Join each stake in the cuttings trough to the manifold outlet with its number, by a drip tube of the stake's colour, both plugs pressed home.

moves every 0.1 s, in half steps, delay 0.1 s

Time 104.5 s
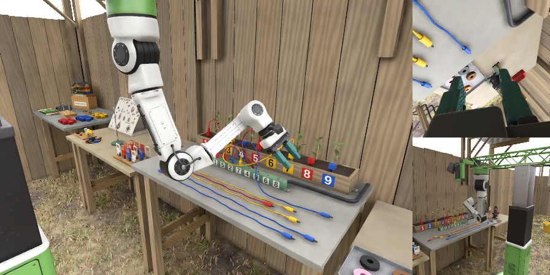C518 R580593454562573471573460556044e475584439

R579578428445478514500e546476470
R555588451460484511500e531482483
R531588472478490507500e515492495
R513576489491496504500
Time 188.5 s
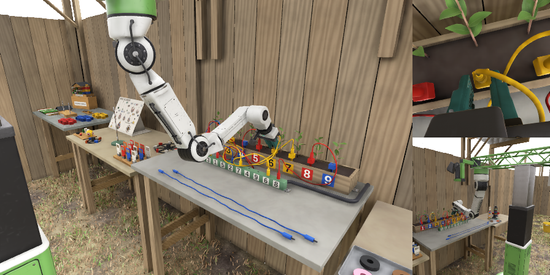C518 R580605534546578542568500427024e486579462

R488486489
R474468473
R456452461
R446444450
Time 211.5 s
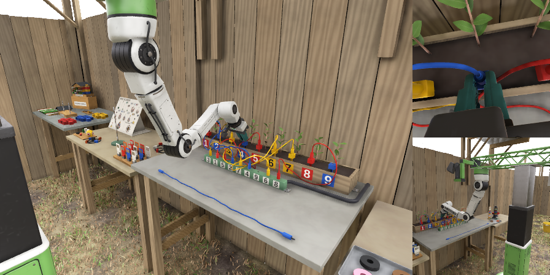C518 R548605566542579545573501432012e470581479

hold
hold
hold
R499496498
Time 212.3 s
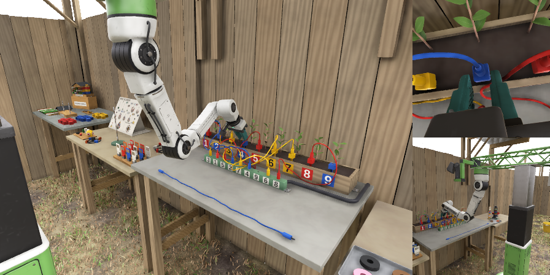C518 R546601563542579545573501432024e468582477

R447440444
R443440435498500500520
R440440424497498497500
R447450413489494493500
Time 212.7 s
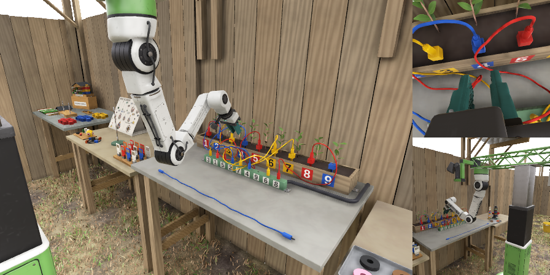C518 R533587548542579545573499432027e460586469

R462468400482490490500
R484484385471486485500
R501492367460480480500
R516496348450474478500
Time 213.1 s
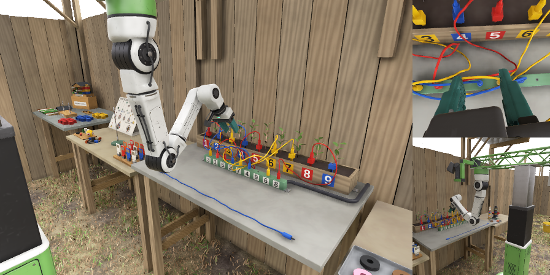C518 R528583528546581536578482439044e456588462

R525498333440468477500
R533498325433466480500
R536496322430464483500
R536496322429464487500
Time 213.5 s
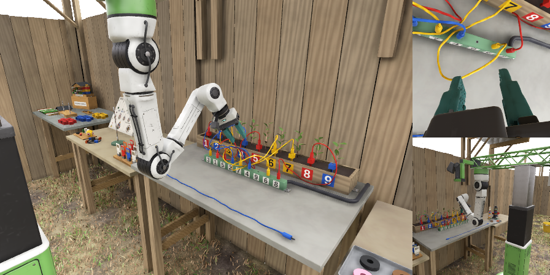C518 R533582493553584512583451474044e450589454

R536496322428464491500
R536496324427466495500
R538496324426468501500
R540510331426468507500
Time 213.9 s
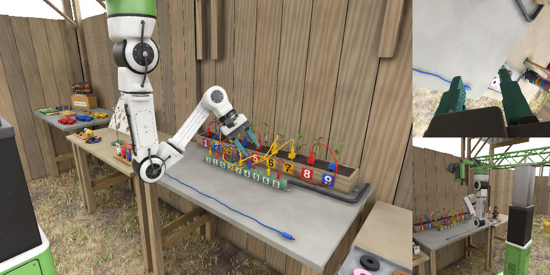C518 R540581456558580484581446523044e447590448

R545532338427470511500
R547558353431474512500
R551580374437476514500
R548596401447482516500
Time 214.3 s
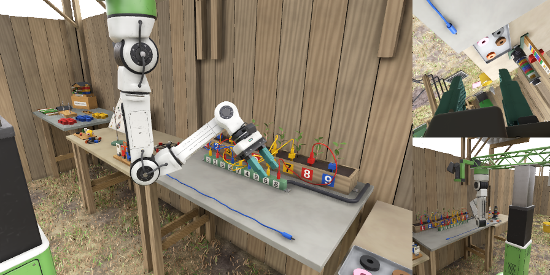C518 R551592421557569456575478563044e443590443

R541602430458486513500
R533598456471490508500
R520592476485494505500
R511574490493498503500
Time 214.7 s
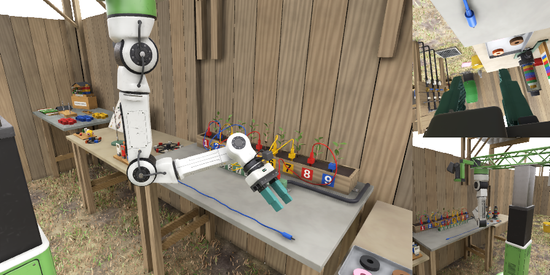C518 R558612410556562445571498571044e443589442

R503548497
R502522500
hold
hold
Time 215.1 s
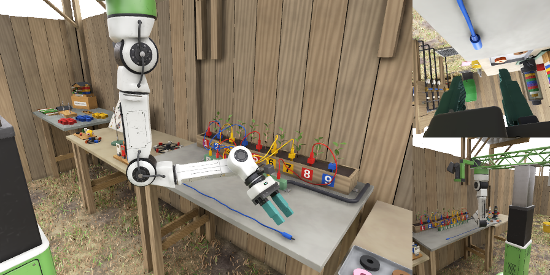C518 R558619410556562445571499571044e443589442

R500500500
hold
R500502500498500500477
R500504498
R502508499
R503516495
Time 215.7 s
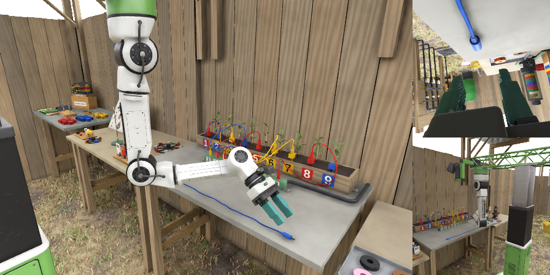C518 R558619410556561444571500571044e443589442

R506528493500500502500
R506534493
R506534493500498500500
R503534495
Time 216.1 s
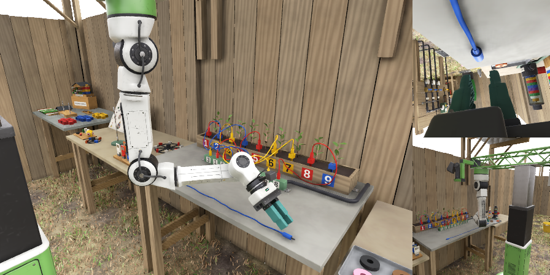C518 R560624409555562444571501571021e444590442

R500532498
R500524500
R500512500
R500504500
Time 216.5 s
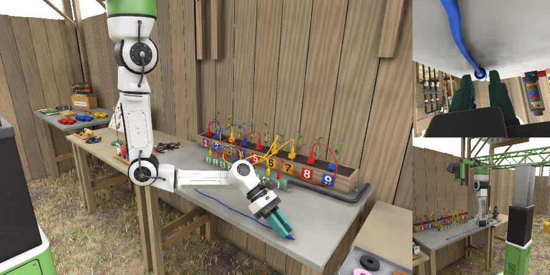C518 R560631408556561445570500571021e444590442

hold
hold
R500500500500500500479
hold
hold
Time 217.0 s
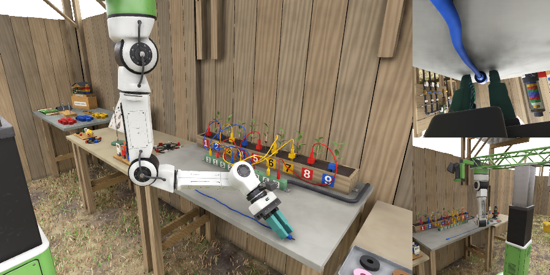C518 R560631408556561445570500571021e444590443

hold
hold
hold
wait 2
R500478500
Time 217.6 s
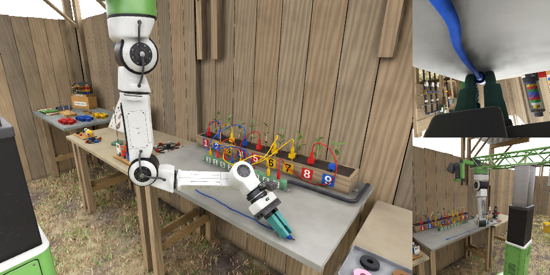C518 R560631408556561445570500571012e444590443

R498450501
R494406507
R490368514502502500500
R485348527507504497500
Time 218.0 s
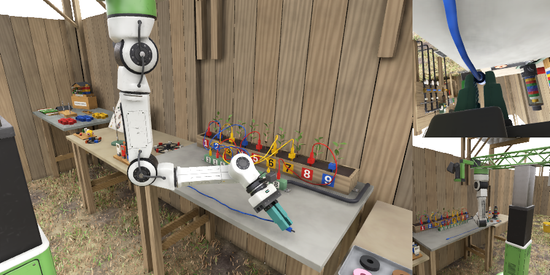C518 R559621409556561445570500571012e443589442

R482352543514506493500
R478388565525510490500
R478430583538514486500
R481470598551520483500
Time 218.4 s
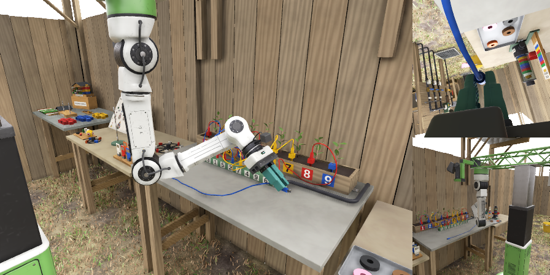C518 R556592418557565449572489568012e447590445

R482494609562524482500
R485504616568530483500
R485504616571532488500
R487506616572534492500
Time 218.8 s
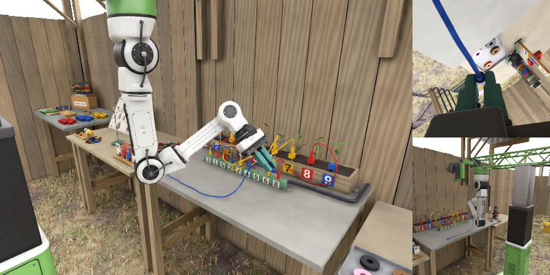C518 R552589443559575472579452538011e448590447

R486506618573534497500
R486504618572536501500
R485506616573538505500
R487506614571538511500
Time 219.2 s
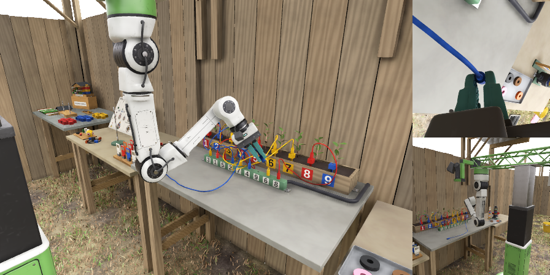C518 R549590465557582495582442494011e449590449

R489504608571538515500
R494508595565536520500
R501518581561534521500
R513536567553530521500
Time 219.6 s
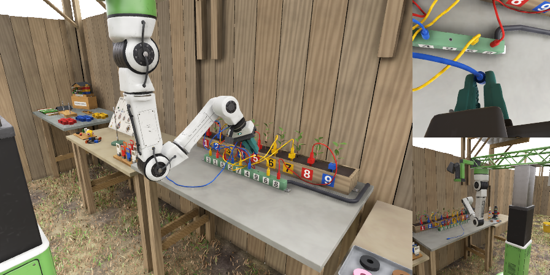C518 R547592490550583525577470444012e451589451

R522552555542524520500
R529562544529516515500
R531566534519510509500
R526566527509506504500
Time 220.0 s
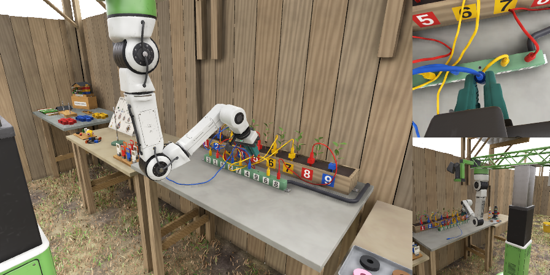C518 R552603501545580540569497428012e452589452

R522560520
R514544511
R505524503
R500510498
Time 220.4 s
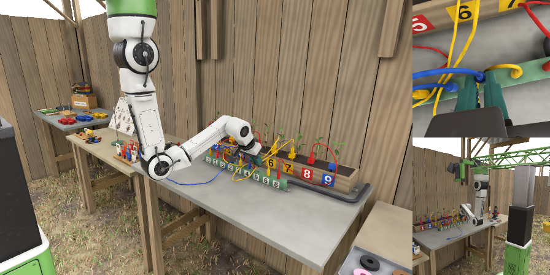C518 R555614505545580541568500426012e453589452

hold
hold
hold
hold
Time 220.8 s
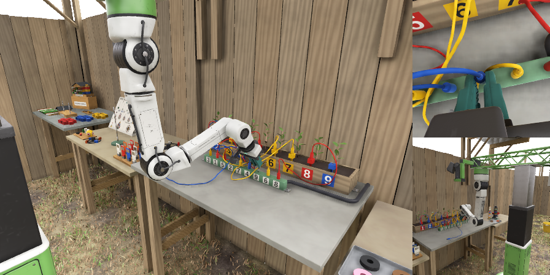C518 R556615505545580541568500426012e453589452

hold
R500504500502500499500
R500508500
R498512500
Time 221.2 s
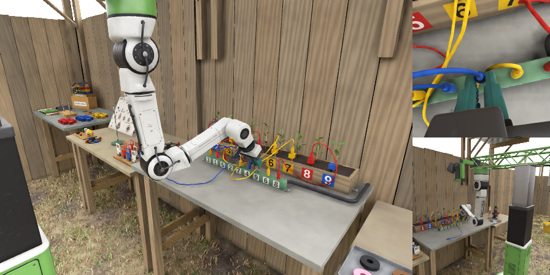C518 R556615505545579541568500426012e452589451

R498512501
R498516501
R498518500
R499524498
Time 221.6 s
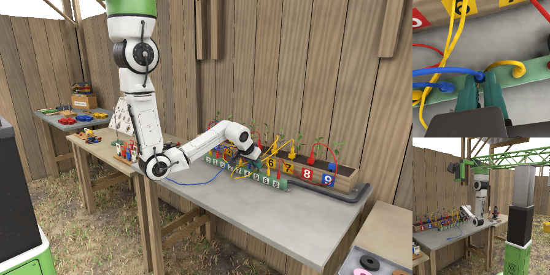C518 R555618505545579542568500426011e451589451

R499530498500500502500
R499536498
R499538496497500503500
R497538497
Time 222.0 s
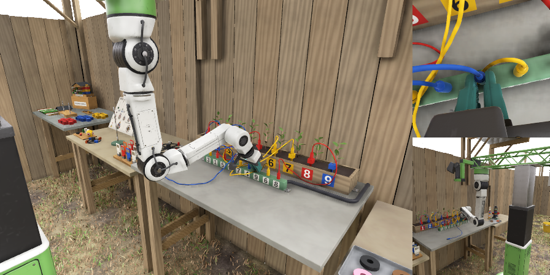C518 R555621505546578543568500426011e450589450

R492536498
R494536499
R497538497
hold
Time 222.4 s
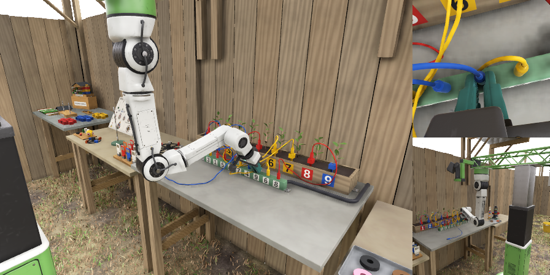C518 R555622505547577544568500426011e450589450

R495534497
R496518499
R498502500495500505500
R498498500
hold
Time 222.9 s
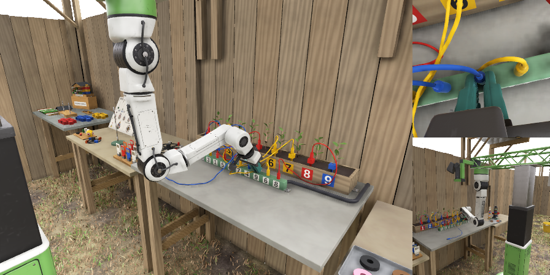C518 R555621505545578542567501426011e451590450

hold
R498498500500500500513
hold
hold
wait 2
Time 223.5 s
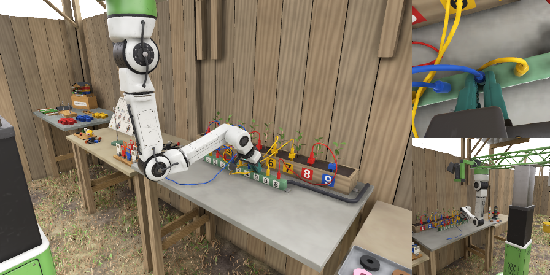C518 R555621505545579542567501426011e451589451

hold
R498500500
R493494494
R486486489
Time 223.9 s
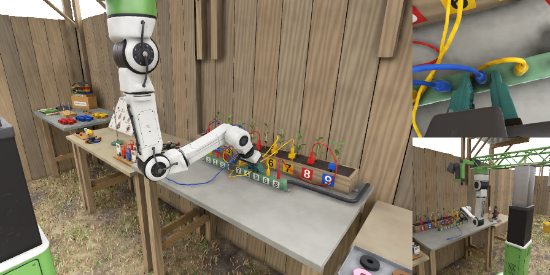C518 R555621505545579542567501426024e451589450

R477468476
R465450465
R454436458
R451430457501500502520
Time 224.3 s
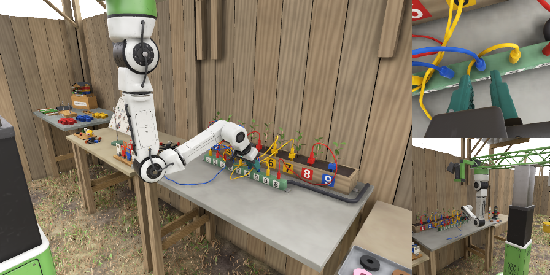C518 R549613499545579542567501426024e445590446

R443430462504502509500
R435438472510504517500
R420450489519510531500
R406462504528514548500
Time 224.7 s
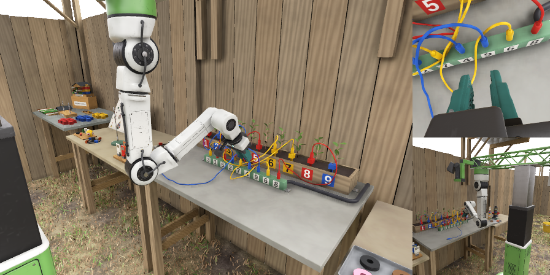C518 R536599492539580545565510425031e439589442

R389474519532520565500
R374486528532524580500
R364500535529528587500
R361514539521532591500e445490489
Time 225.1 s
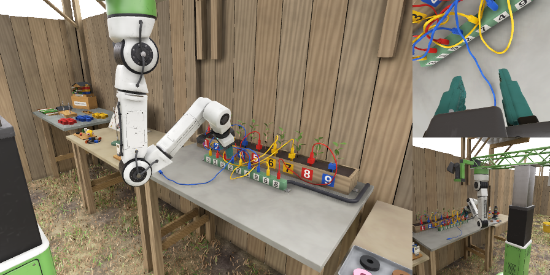C518 R515595496514580558543548424044e436589441

R361526541511534591500
R361532541504536587500
R361534539497538582500
R365536540490540578500
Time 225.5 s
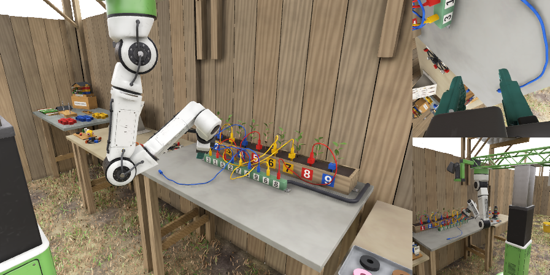C518 R486599504480572567486566426044e422586437

R370538543485542572500
R378538547480542567500
R390538548478540558500e428466499
R406538548478538550500
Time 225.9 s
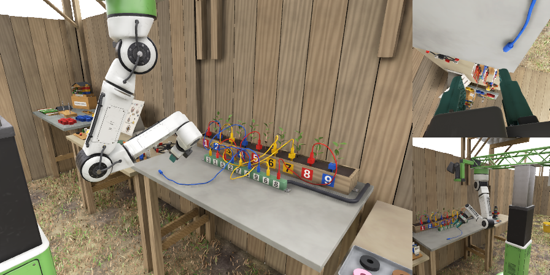C518 R459607514465563569435537433044e405579433

R430536543482532539500
R451534534487524530500
R472528522491514519500
R487520513494508509500
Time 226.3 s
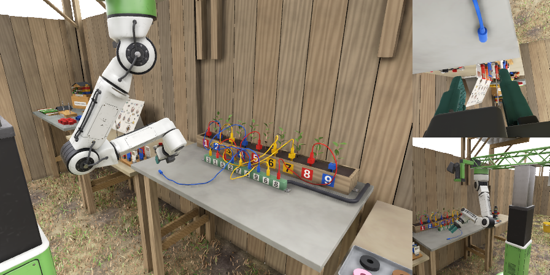C518 R443615523462561569415505448044e395574435

R495512505
hold
hold
hold
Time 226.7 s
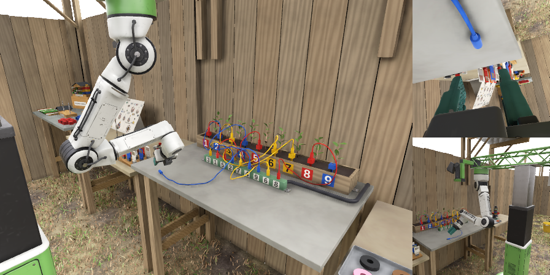C518 R441618524462562569413500451044e394573436

R500504500500500500477
R500510502
R497518505500498500500
R497526505
R497534505
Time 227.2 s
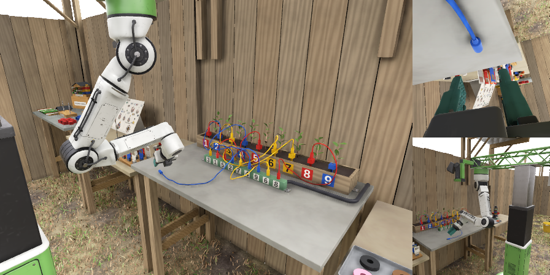C518 R441621525461562569413500451035e395574436

R497536505
R497536503
R500532502
R500522500500500500500
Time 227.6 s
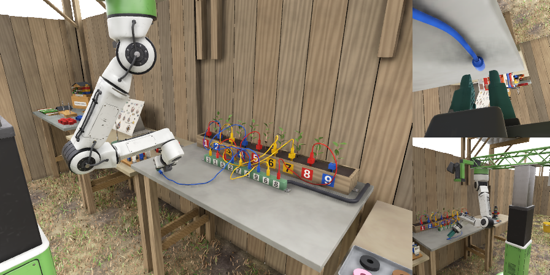C518 R440629526461561569413500451021e396575437

R500512498
hold
R500502500
R500500502500500500479
